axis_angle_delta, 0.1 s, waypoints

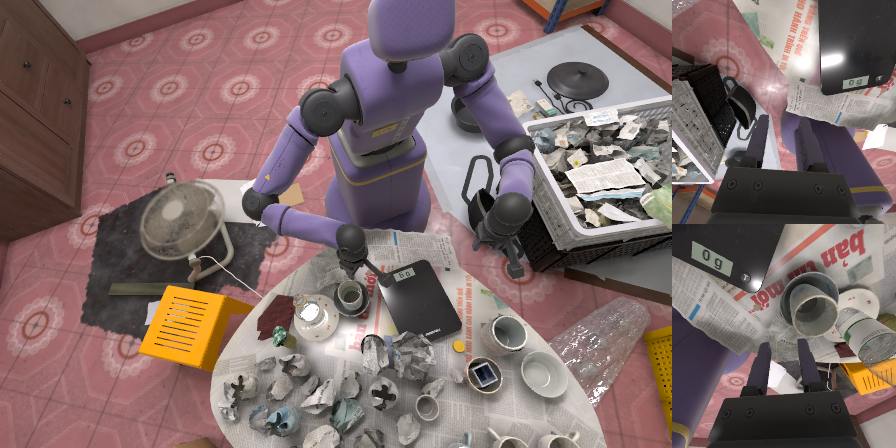R 369 -205 157, 3 -3 -100, 57 -82 4, 30. L 447 102 204, -1 0 -100, -34 -94 0, 34. Camera 649 -246 944, -48 4 -88, 33 93 -13

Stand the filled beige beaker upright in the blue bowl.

right position: -1.2 0.8 2.2; rotation: 0.58 0.81 0.06 0.2
left position: 0.0 0.0 0.1; rotation: 0.11 -0.89 0.45 0.5
